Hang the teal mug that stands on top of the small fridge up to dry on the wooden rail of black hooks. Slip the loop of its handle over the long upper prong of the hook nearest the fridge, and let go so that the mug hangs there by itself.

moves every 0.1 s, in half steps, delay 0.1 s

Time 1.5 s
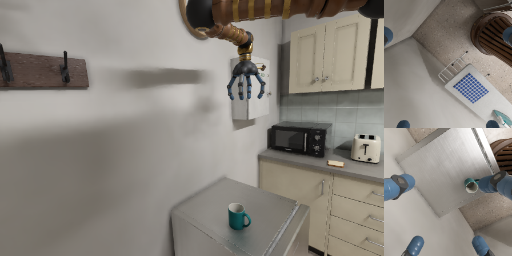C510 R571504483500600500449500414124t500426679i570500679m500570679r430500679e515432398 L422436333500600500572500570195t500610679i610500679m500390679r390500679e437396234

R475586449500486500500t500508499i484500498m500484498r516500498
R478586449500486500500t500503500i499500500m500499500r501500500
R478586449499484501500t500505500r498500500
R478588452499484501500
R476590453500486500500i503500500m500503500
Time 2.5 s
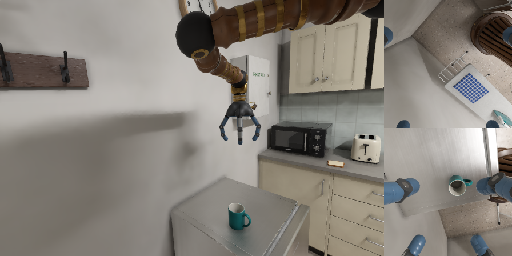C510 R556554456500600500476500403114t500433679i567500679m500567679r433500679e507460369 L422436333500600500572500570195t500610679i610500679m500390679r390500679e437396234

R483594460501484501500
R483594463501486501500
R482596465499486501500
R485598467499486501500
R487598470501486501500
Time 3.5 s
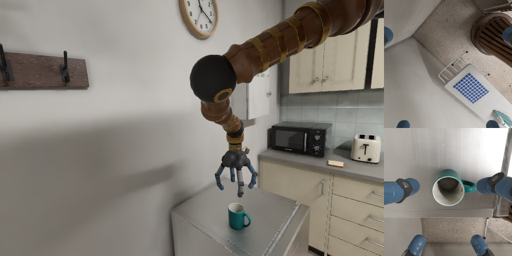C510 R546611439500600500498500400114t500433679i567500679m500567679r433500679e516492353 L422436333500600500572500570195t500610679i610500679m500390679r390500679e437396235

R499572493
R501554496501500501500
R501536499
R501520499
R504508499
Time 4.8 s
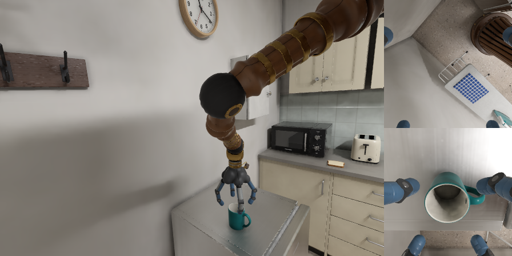C510 R546625438500600500499500400114t500433679i567500679m500567679r433500679e519499354 L422436333500600500572500570195t500610679i610500679m500390679r390500679e437396235

R503502500t500501500i499500500m500499500r501500500
R504516501t500506500i494500500m500494500r506500500
R507532504t500512500i488500500m500488500r512500500
R507546504t500512500i488500500m500488500r512500500
R506552503t500513500i488500500m500488500r512500500
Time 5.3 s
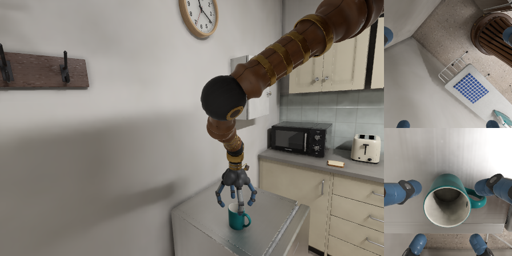C510 R546629439500600500499500400103t500439679i562500679m500562679r438500679e521501355 L422436333500600500572500570195t500610679i610500679m500390679r390500679e437396235

R503544500t500513500i487500500m500487500r512500500
R503530500t500513500i487500500m500487500r512500500
R503514500t500502500i489500500m500489500r511500500
Rt500510495i486500494m500485494r515500494
R503502497t500522490i470500486m500468485r530500486
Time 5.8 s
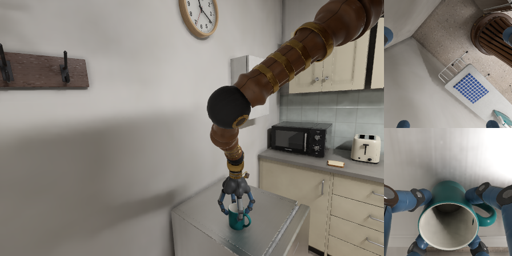C510 R546638439500600500499500400073t500454680i546500680m500547680r453500680e524507358 L422436333500600500572500570195t500610679i610500679m500390679r390500679e437396234

Rt500531485i460501478m500459478r540501478
Ri459500479r540501479
Rm499459478r540501479
hold
hold
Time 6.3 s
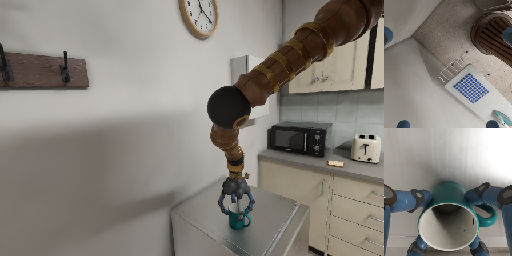C510 R546639439500600500499500400070t500456678i545500678m501545678r455499678e524507358 L422436333500600500572500570195t500610679i610500679m500390679r390500679e437396235

hold
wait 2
R503480500
R501458499
R496438496499502501500
R493422493
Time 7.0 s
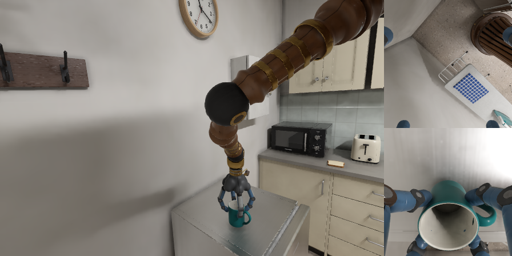C510 R546631439500600500499500400070t500456678i545503678m502545678r455497678e521502356 L422436334500600500572500570195t500610679i610500679m500390679r390500679e437396234

R487408487499506501500i460495479m496459479r539505480e470446476
R482400484497510503500
R477398480494518503500i459493479m496459478r539507480
R475400477491526506500
R473406479489530506500
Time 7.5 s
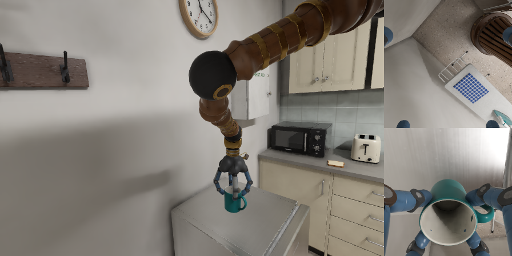C510 R540607434497600498488498401070t500455678i545503678m502545678r455497678e514488351 L422436333500600500572500570195t500610679i610500679m500390679r390500679e437396234

R473410479487532507500
R472414477487534507500i459492479r539508480
R470416476486534506500
R469418474486534506500e486416506
R466418474486534506500i459492478m494459478r539508480e490416504
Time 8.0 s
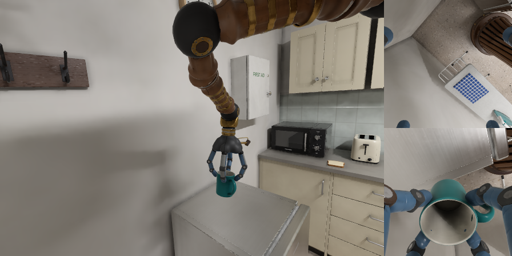C510 R530581427487599489455485412070t500455678i545502678m502545678r455498678e506458352 L422436334500600500572500570195t500610679i610500679m500390679r390500679e437396235

R466418474484534504500e493416501
R466420474483534503500
R465422473483534503500i459491478r539509480
R463420474483532503500
R462420473482532504500
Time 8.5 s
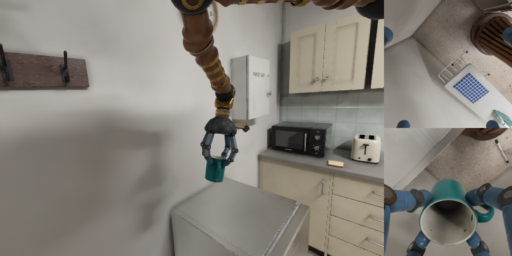C510 R519560419479596481430472434070t500455678i545502678m502545678r455498678e506435350 L422436333500600500572500570195t500610679i610500679m500390679r390500679e437396235

R463422472482532504500i459490478m493459478r539510480
R462422470482532501500
R462422470482532501500
R460424472482532501500e513452479
R460426472480530500500i459489478m492459478r539511480e510472470
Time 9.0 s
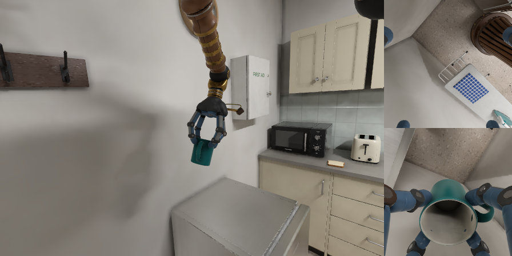C510 R509541412471592474416463461070t500455678i545502678m502545678r455498678e509417348 L422436333500600500572500570195t500610679i610500679m500390679r390500679e437396235

R460426472480530500500e510482465
R459426470477530500500e509490463
R456426470477530500500e507500462
R458426472477528500500i459488478m491459478e509494466
R458426472477528500500e509496469
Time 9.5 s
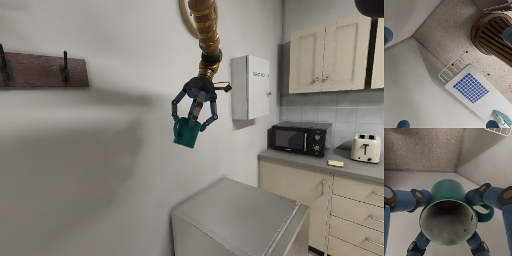C510 R496520403464587467408460495070t500455678i545502678m502545678r455498678e512411336 L422436333500600500572500570195t500610679i610500679m500390679r390500679e437396235

R458426472476528499500e509492475
R458430472476528499500i459487478m490459478r539512480e506504469
R455430472476528499500e504510470
R455430472475528497500e503514475
R452428472475526497500e501518479
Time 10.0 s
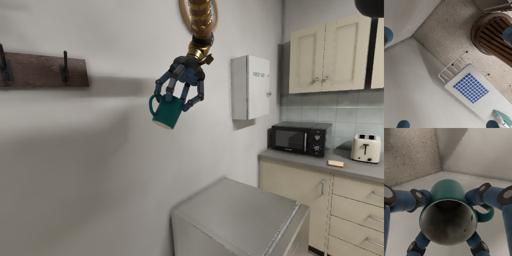C510 R482500395456580460411466529070t500455678i545501678m502545678r455498678e515411326 L422436333500600500572500570195t500610679i610500679m500390679r390500679e437396235

R453430473475526497500e503512480
R453430473475526497500i459486478m489459478r539513480e501514484
R452428474473526496500e500514489
R449430474473524496500e500508492
R445428476473522496500e499508496
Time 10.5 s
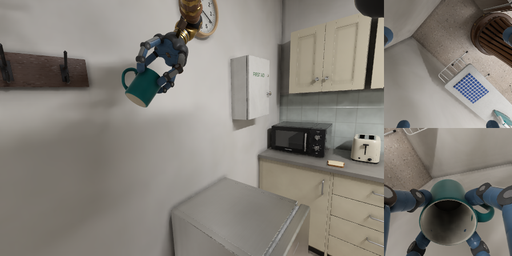C510 R467481388450573454420481557070t500455678i545501678m502545678r455499678e516414318 L422436333500600500572500570195t500610679i610500679m500390679r390500679e437396235

R441424474476520496500e500504497
R438426477482516499500i459485477m488459477r539514479e500502500
R436430481486512500500e497504506
R445440487490506501500e496498513
R455452494e497488517
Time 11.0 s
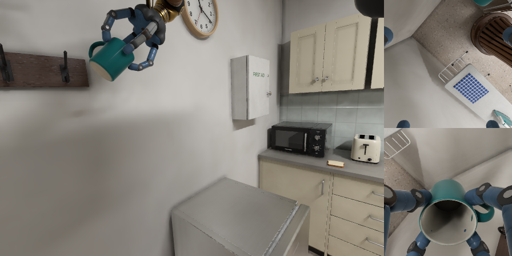C510 R449462382446567450429496571070t500455678i545501678m502545678r455499678e516415317 L422436333500600500572500570195t500610679i610500679m500390679r390500679e437396235

R467466501499502504500
R479476504
R493486504
R503494503i459484477m487459477r539515479
hold
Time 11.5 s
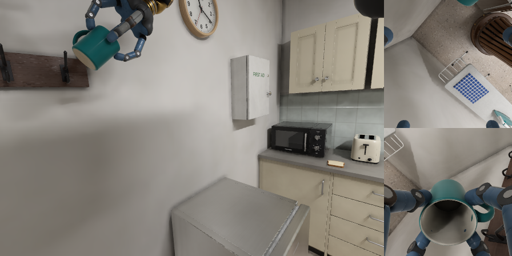C510 R441455382445566449430496571070t500455678i545501678m502545678r455499678e516412319 L422436334500600500572500570195t500610679i610500679m500390679r390500679e437396235

hold
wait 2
Rt501529487i459483477m486459477
hold
R508496500
hold
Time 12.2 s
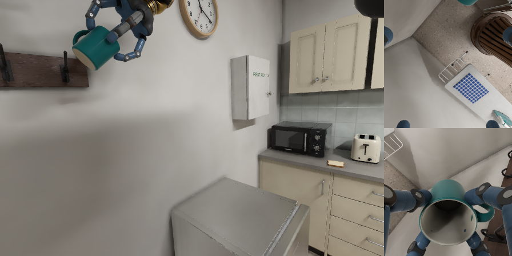C510 R441455382445566449430496571070t500455678i545501678m502545678r455499678e516412319 L422436333500600500572500570195t500610679i610500679m500390679r390500679e437396235

Rt501529487m485459477r540516479
R503498500499500501500
R489496500497504503500
R475494500496510504500
R470494498493516507500e496516496
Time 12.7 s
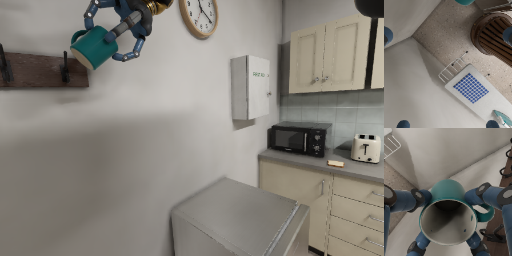C510 R439455382443565450432496573070t500455678i545501678m502545678r455499678e516412319 L422436333500600500572500570195t500610679i610500679m500390679r390500679e437396235

R472494497491520511500e496524490
R476498499490522513500e500524483
R479498499489522514500t501529487i460482477m484459477r540517479e501518484
R480500500489522514500e503512483
R480502503487522513500e501518484
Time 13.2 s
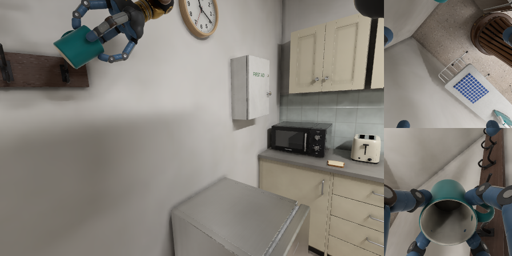C510 R429455382428555457447498585070t500455678i545501678m502545678r455499678e517416315 L422436333500600500572500570195t500610679i610500679m500390679r390500679e437396235

R480504503489520511500e501520484
R479508504489518511500e501510490
R476510507491514511500e500500500
R477516511493512510500e497500506
R482520513e494494517
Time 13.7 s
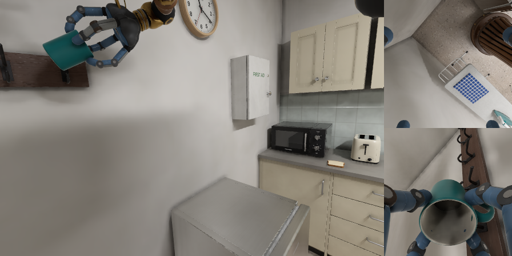C510 R421457384417543465462502592070t500455678i545501678m502545678r455499678e518418311 L422436333500600500572500570195t500610679i610500679m500390679r390500679e437395235

R486522514e491496523
R491520514t501529487i460481477m483459477r540518478e490500524
R493518513e491498523
R496516510e493494521
R496516510e493494521
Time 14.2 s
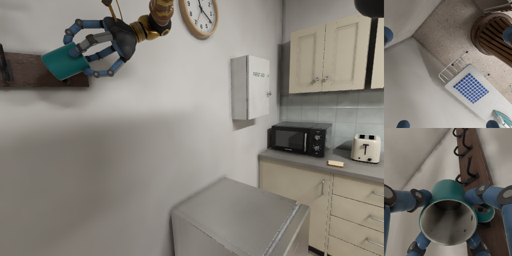C510 R416464387416542466463503593070t500455678i545500678m502545678r455499678e516416316 L422436334500600500572500570195t500610679i610500679m500390679r390500679e437396235

R497514508e493496521
R499516507e494494520
R497514508t501529487i460480477m482459477e496492521
R497514508e496494518
R500514506
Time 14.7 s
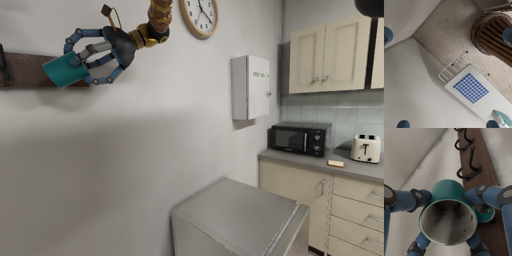C510 R414469390416542466463502593070t500455678i545500678m502545678r455499678e515413322 L422436333500600500572500570195t500610679i610500679m500390679r390500679e437396235

R500514503
R500514503t501529487m481459477e494504514
R500510503t501529487e496498516
Rt501529487e497498511
R506500500t501529487r540518478
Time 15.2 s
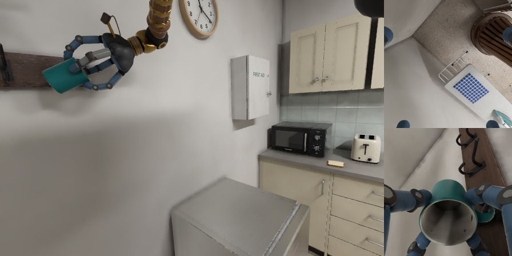C510 R412473391416542466463502593070t500455678i545500678m502545678r455499678e514413324 L422436333500600500572500570195t500610679i610500679m500390679r390500679e437395235

Rt501529487
Rt501529487
R506500500t501522491i466487483m487465483r534511484
Rt500508497i489496496m496488496r511504496
Rt500499500i500500501m499500500r499500500
Rt500499500i501500500m499501500
Rt500499500i501499500m498501500r499500500
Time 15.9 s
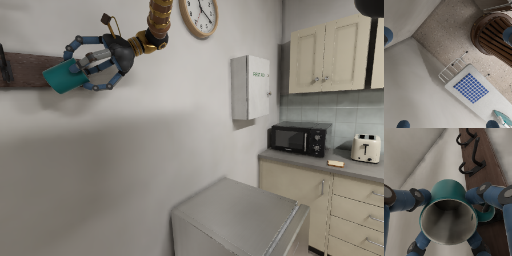C510 R413473391416542466463502593075t500453678i547500679m503548679r453499678e514413324 L422436333500600500572500570195t500610679i610500679m500390679r390500679e437396235

Rt500498500i501499500m499501500r499500500
Rt500495500i505500500m498505500r495500500
Rt500488500i512500500m498512500r487500500
Rt500487500i513500500m498514500r486500500
Rm499510500
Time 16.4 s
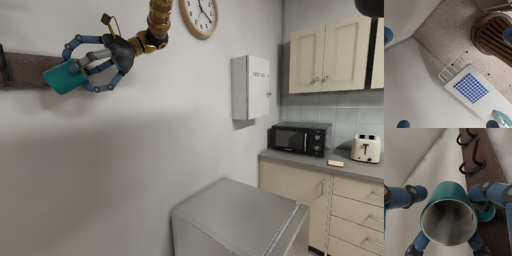C510 R413473391416542466463502593097t500442679i558500679m501558679r442500678e514413324 L422436333500600500572500570195t500610679i610500679m500390679r390500679e437396235

Rm499504500
R506498500
Rr500500501
R506496500
hold
R507496501
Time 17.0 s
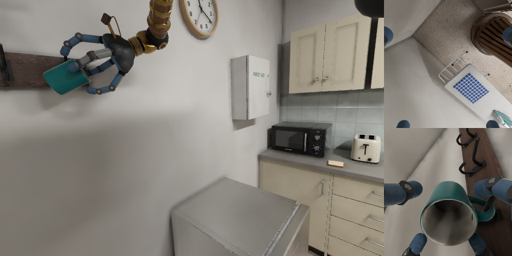C510 R413473391416542466463502593105t500438679i562500679m500562679r438500679e514412324 L422436333500600500572500570195t500610679i610500679m500390679r390500679e437396235

R510496501
R517492506
R525488509
R538482513e499508496
R551476514e499514490
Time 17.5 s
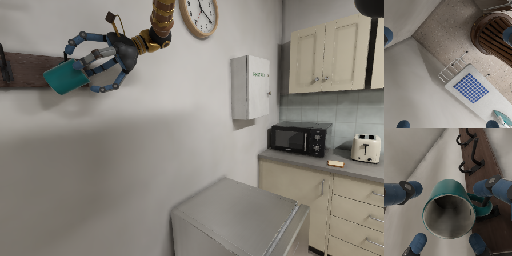C510 R416471392416542466463502593105t500438679i562500679m500562679r438500679e515411324 L422436333500600500572500570195t500610679i610500679m500390679r390500679e437396235

R565470514500500500500e500512489
R576466517e500510492
R582466517e499512493
R581468513e499508496
R571472509e499508499
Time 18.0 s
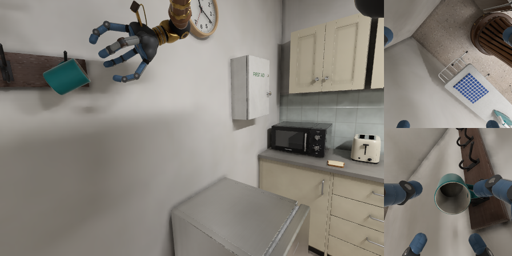C510 R435463396415542467464502593105t500438679i562500679m500562679r438500679e516413320 L422436333500600500572500570195t500610679i610500679m500390679r390500679e437396235

R559476506e497510500
R545482503e497506503
R533488502
R518494501
hold
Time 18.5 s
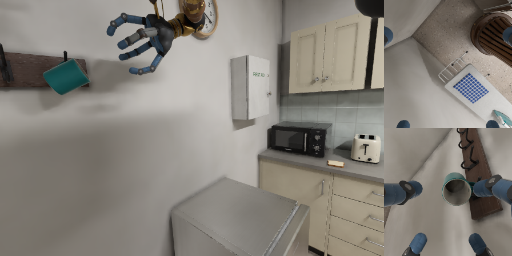C510 R447459397416542466464502593105t500438679i562500679m500562679r438500679e516413318 L422436333500600500572500570195t500610679i610500679m500390679r390500679e437396235

hold
hold
R506498500
hold
hold
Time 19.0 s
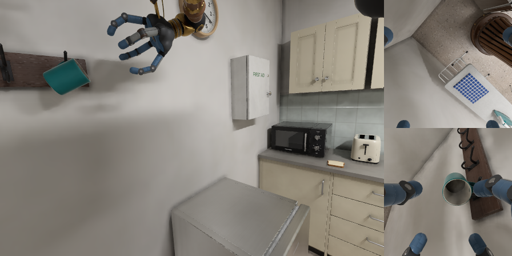C510 R447459397416542466464502593105t500438679i562500679m500562679r438500679e516413319 L422436333500600500572500570195t500610679i610500679m500390679r390500679e437396235

hold
hold
hold
hold
hold
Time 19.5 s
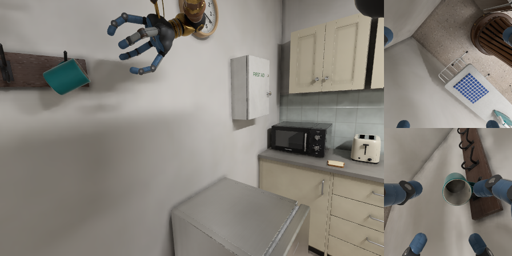C510 R447459397416542466464502593105t500438679i562500679m500562679r438500679e516413319 L422436333500600500572500570195t500610679i610500679m500390679r390500679e437396235

done
